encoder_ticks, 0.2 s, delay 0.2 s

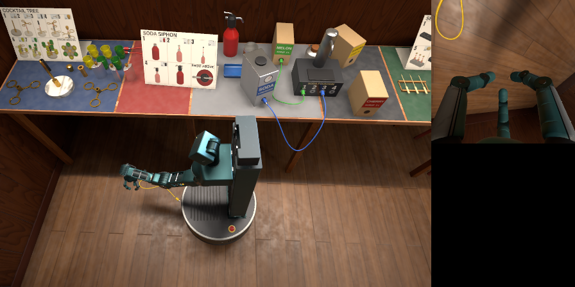R joints 14 43 62 -17 -101 -100, 599 -104 290, 9 38 -92, 11 92 39, 33, tips 0 -25 152, 21 12 152, -21 12 153. Torso joints 84. Base. Camera 23 565 2069, -1 -49 -87, -100 3 -1
2207,2542,2754,1851,902,910,33,0,-25,152,21,12,152,-21,12,153,84,0,0,2048

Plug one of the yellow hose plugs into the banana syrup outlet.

2220,2470,2715,1776,955,776,33,0,-25,152,21,12,152,-21,12,153,84,0,0,2048
